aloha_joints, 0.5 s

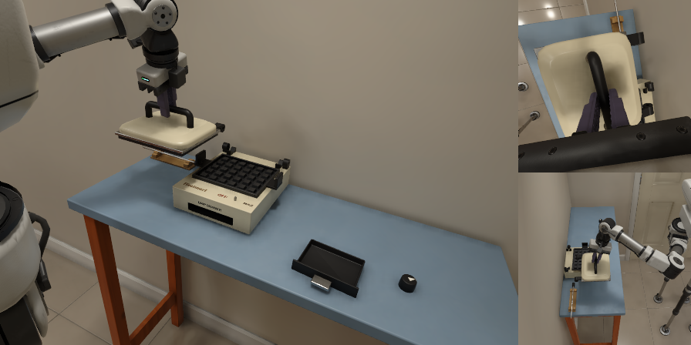R joints -71 107 69 98 87 99 58, 746 187 231, 28 16 -95, 96 1 29, 15. Torso joints 584. Base. Camera 178 -291 471, 81 34 -48, 42 -90 8
[-1.239, 1.863, 1.196, 1.715, 1.511, 1.723, 1.018, 0.14, 0.584, 0.000, 0.000, 0.000]

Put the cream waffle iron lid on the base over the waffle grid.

[-0.953, 1.904, 1.308, 1.621, 1.536, 1.696, 0.842, 0.00, 0.584, 0.000, 0.000, 0.000]
